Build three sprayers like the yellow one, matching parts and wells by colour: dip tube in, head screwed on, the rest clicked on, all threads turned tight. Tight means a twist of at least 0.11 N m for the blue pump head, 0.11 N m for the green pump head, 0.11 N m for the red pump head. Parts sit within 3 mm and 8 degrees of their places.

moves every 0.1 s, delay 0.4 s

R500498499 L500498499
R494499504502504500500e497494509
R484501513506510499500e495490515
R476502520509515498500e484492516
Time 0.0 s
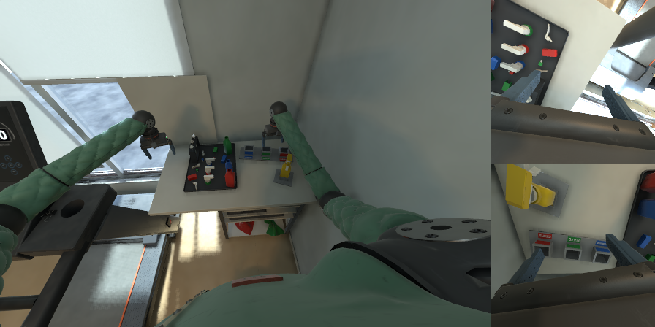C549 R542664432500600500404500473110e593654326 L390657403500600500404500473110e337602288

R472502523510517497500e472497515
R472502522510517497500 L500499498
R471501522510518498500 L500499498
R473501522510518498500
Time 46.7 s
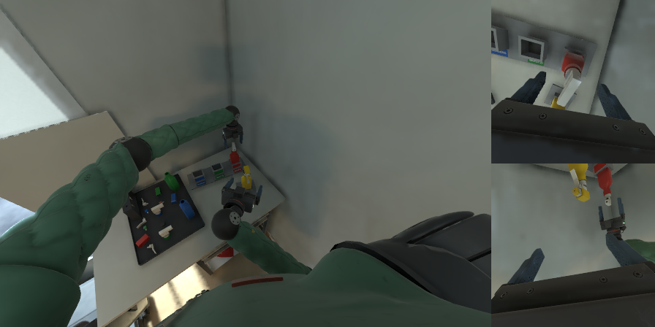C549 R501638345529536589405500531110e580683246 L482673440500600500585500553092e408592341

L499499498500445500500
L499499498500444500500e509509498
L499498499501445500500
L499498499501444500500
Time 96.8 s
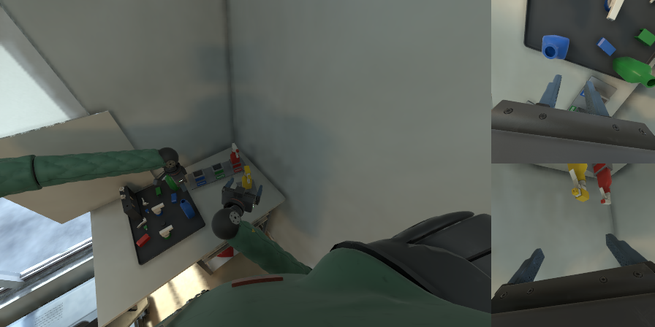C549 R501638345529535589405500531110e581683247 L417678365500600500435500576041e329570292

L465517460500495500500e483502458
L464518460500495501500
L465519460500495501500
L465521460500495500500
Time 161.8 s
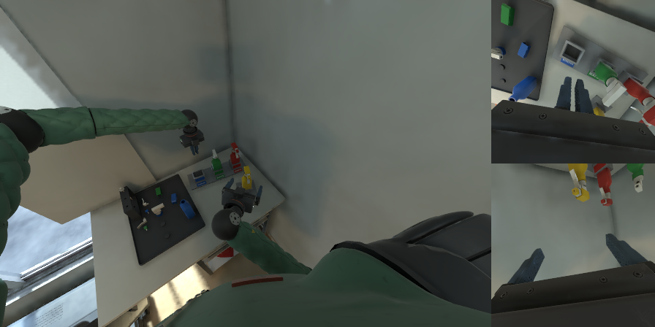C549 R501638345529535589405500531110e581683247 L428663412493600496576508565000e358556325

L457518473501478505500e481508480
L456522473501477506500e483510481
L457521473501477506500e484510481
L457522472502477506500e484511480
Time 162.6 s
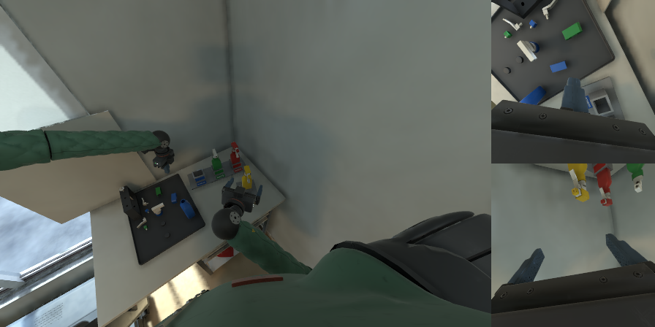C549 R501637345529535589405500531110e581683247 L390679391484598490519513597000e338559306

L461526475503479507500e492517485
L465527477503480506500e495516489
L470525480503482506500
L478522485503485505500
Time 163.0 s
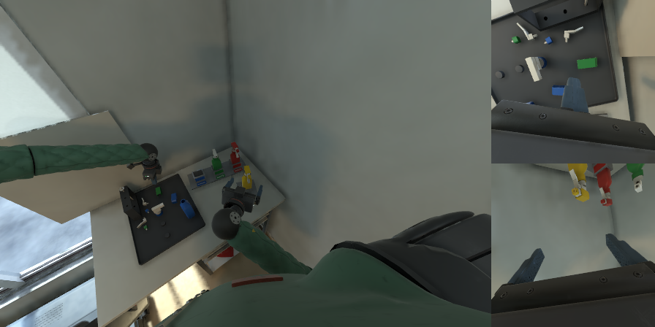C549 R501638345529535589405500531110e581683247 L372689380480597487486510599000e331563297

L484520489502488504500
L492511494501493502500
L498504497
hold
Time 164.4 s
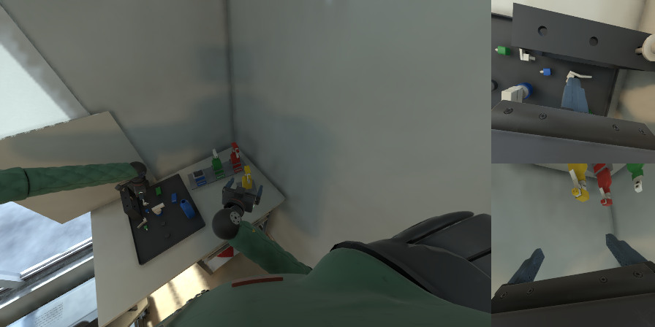C549 R501638345529535589405500531110e582683247 L353707369474595484449500586000e327572290

L496516496
L494523494
L494523494e507516505
L496518496e507513506
L499512497e506510505
L500506498e505508505
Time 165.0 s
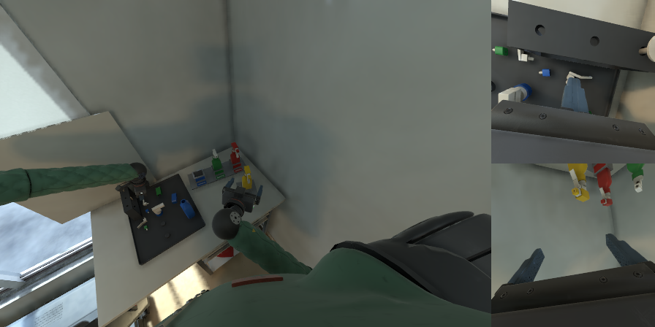C549 R501638345529535589405500531110e582683247 L352710369474595484449500586000e328574290

L501501499
L501500499
hold
hold
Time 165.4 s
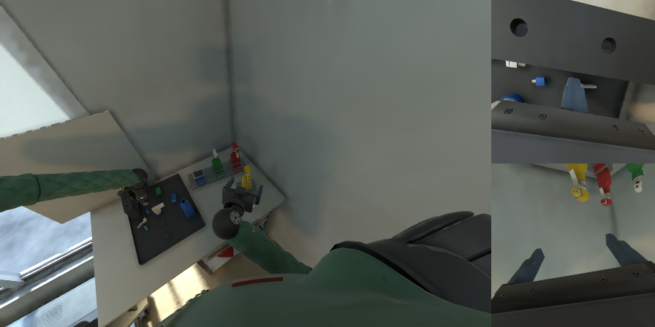C549 R501638345529536589405500531110e582683247 L350718367474595484449501586000e330578290

L504499504
L508499510
L511499514
L511499514
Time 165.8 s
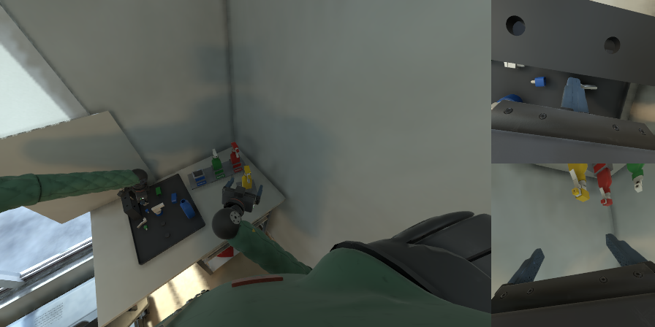C549 R501638346529535589405500531110e581683248 L350718367474595484449500586000e329578291

L511499514
L510499513
L510499513
L509499511
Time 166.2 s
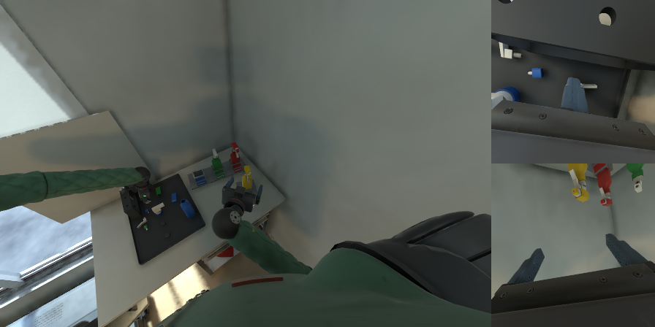C549 R501638346529535589405500531110e581683248 L352718371474595484449500586000e332579294

L506499507
hold
hold
hold
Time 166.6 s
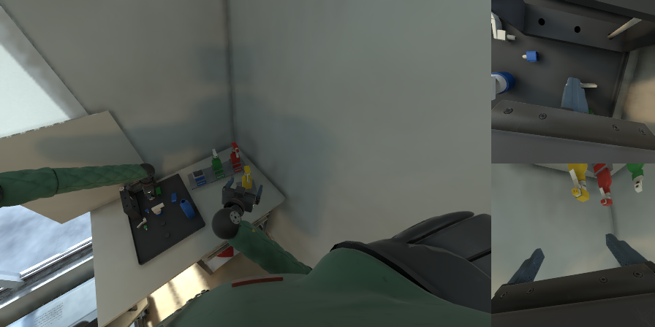C549 R501638345529535589405500531110e581683248 L356718377474595484449500586000e335581298

L501492499504492501500e500498500
L501485500508483502500e496495497
L501485502511475502500e494496493
L501490502513471501500e493502490
L500492502514468500500e493504489
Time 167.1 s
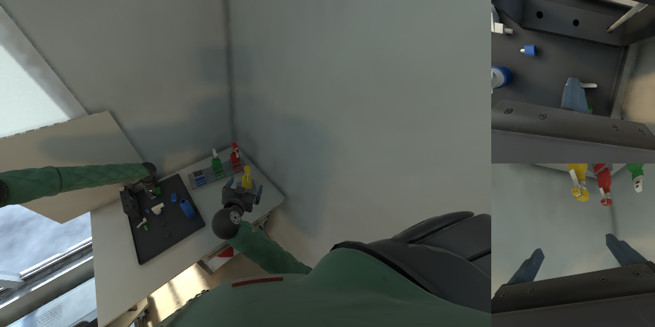C549 R501637345529535589405500531110e581683247 L357718378474595484449500586000e336581299

L499493503514467500520e494505489
L499493504513466499500e495506490
L500494504513466498500e495507489
L500494503513467498500e494507487
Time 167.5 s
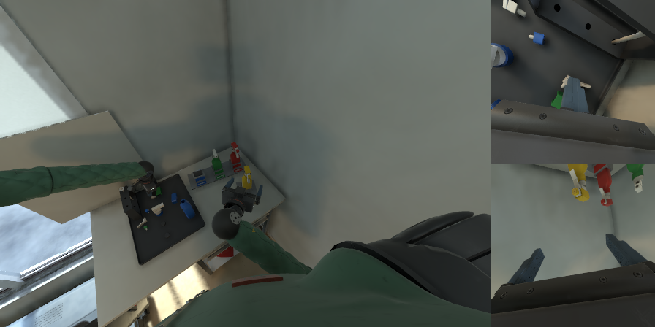C549 R501638345529535589405500531110e582683247 L357714379476597490425489565000e333579295

L499493503513467497500e494507488
L500493503512467496500e495507489
L499493503511467495500e496508490
L500494504510468495500e497508490
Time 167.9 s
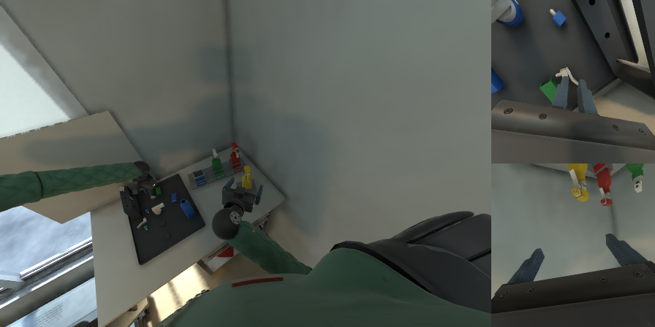C549 R501638345529535589405500531110e582683247 L357712381481598498404482521020e329580290

L499495503509471495500e498509492
L499496503509474495500e498508493
L500498503507480496500
L501499501504487498500
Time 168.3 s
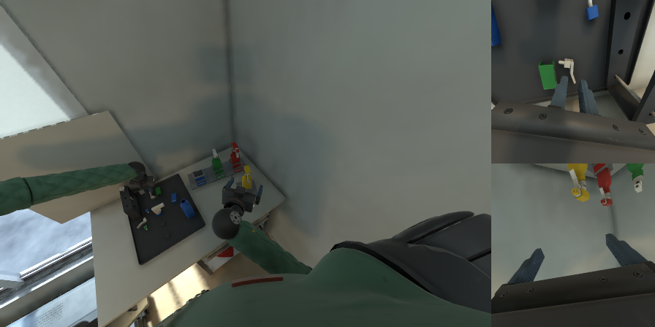C549 R501638345529535589405500531110e582683248 L356710382485599506405487473020e326581284

hold
hold
hold
L499508500500499500500
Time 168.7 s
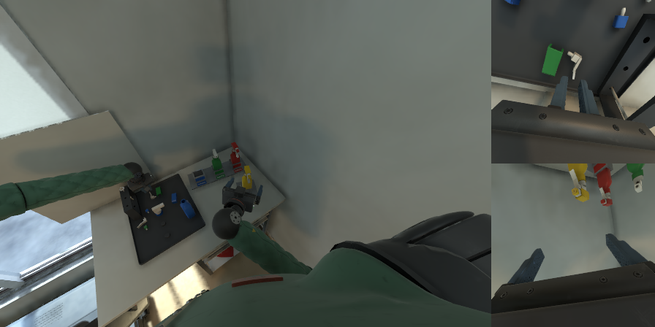C549 R501638345529535589405500531110e582683248 L355709384489599513420499439020e324583279

L497517500500497500500
L497522501500497500500
L498520502500498500500
L498518502
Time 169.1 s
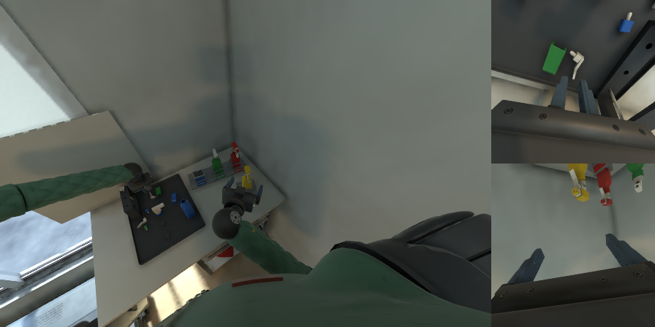C549 R501638345529535589405500531110e582683248 L355709384489598513423500436020e324584279

L499513500
L500506499
hold
hold
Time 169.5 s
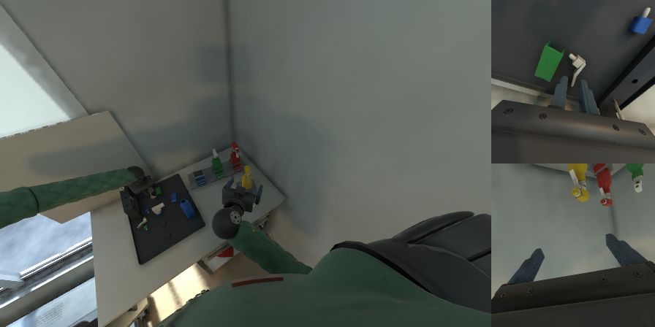C549 R501638345529535589405500531110e582683248 L354719385488599513426500433020e327589281

L502498500501500500480
Le504501506
L501499499500500500500
hold
L501498499
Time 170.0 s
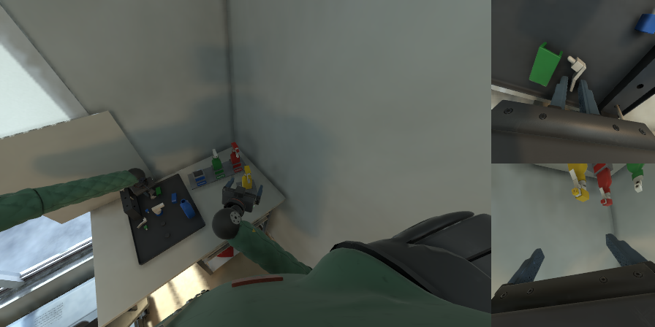C549 R501638345529535589405500531110e582683248 L353722385488599513426500433020e328591282

hold
hold
hold
L502486500501498498500
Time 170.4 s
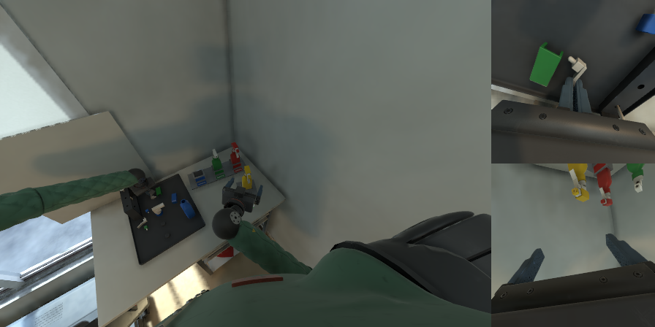C549 R501638345529535589405500531110e582683247 L353722385488598513426500433004e328591282

L505474500502495495500
L512465502503491490500
L522465503504486485500e491492487
L536465507505482479500e494498490
L547465510504479475500e496503490
L554469511502478473500e500510494
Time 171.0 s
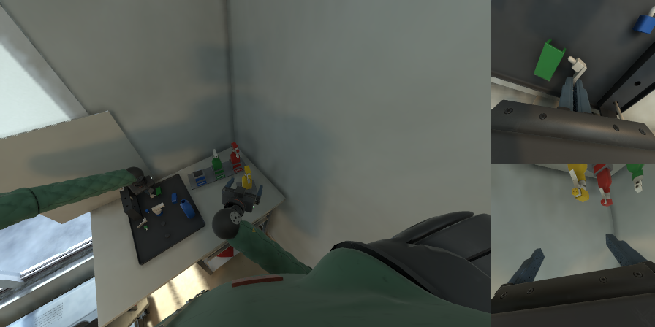C549 R501638345529535589405500531110e582683247 L354717385491599514428503431004e326589280

L558472512500478471500e503514497
L561476513499478470500e506517500
L561479513497479471500
L561481514495481471500
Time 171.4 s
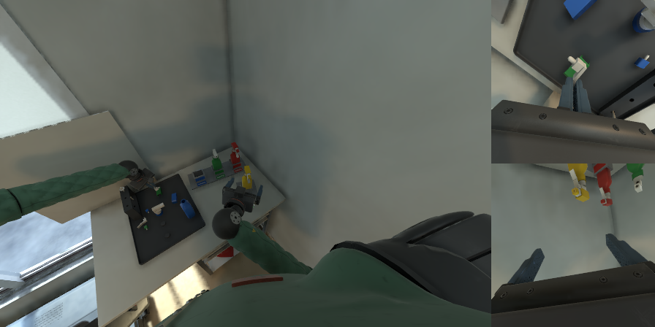C549 R501638346529535589405500531110e582683248 L367704388514597520450524417004e322587274

L562483513493482470500
L563485514491483469500e519535509
L561486514489484469500e522536510
L562487515488486469500
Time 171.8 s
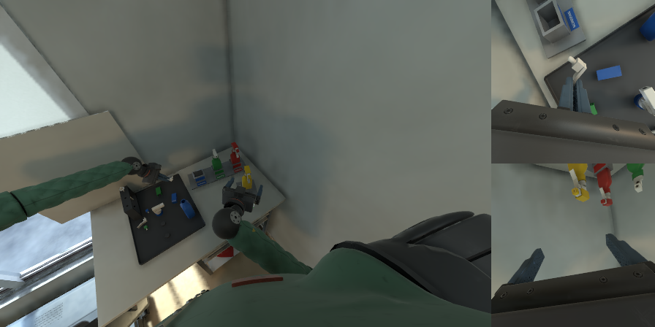C549 R501638346529535589405500531110e582683248 L390694393544586526490534406004e323592273

L562488515487488469500
L559491515486490470500
L558493514485491470500e539546514
L551496514485494473500
